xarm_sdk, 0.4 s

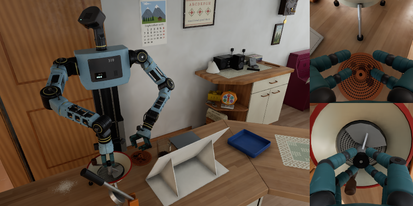R 556 -122 1054, 0 0 -100, 99 -15 0, 14, tips 19 -15 130, 19 15 130, -19 14 130, -19 -14 130. L 439 56 980, 39 -64 -66, -85 -52 0, 32, tips 19 25 109, 19 -24 109, -19 -24 109, -19 25 109. Base. Camera 1368 -198 1765, -83 34 -45, 40 92 -4
right.set_servo_cartesian([555.8, -122.5, 1054.0, -179.9, 0.0, 81.2])
right.set_gripper_position(107)
right.move_thumb(18.8, -15.2, 129.8)
right.move_index(18.6, 15.1, 130.2)
right.move_middle(-18.6, 14.1, 129.5)
right.move_ring(-18.6, -13.6, 129.7)
left.set_servo_cartesian([438.8, 55.5, 980.3, -179.8, -48.4, -58.9])
left.set_gripper_position(245)
left.move_thumb(18.6, 24.6, 108.8)
left.move_index(18.6, -23.8, 109.4)
left.move_middle(-18.6, -24.5, 109.3)
left.move_ring(-18.6, 24.6, 108.8)
base.move(0.0, 0.0, 0.0)

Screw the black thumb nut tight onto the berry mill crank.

right.set_servo_cartesian([556.0, -122.6, 1053.6, -180.0, -0.2, 138.8])
right.set_gripper_position(108)
right.move_thumb(18.8, -15.1, 129.8)
right.move_index(18.6, 14.4, 130.1)
right.move_middle(-18.6, 13.6, 129.6)
right.move_ring(-18.6, -11.7, 129.3)
left.set_servo_cartesian([438.8, 55.3, 980.2, -179.8, -48.4, -58.9])
left.set_gripper_position(244)
left.move_thumb(18.6, 24.7, 108.8)
left.move_index(18.6, -24.3, 108.7)
left.move_middle(-18.6, -24.8, 109.4)
left.move_ring(-18.6, 24.1, 108.8)
base.move(-0.1, 0.1, 0.0)
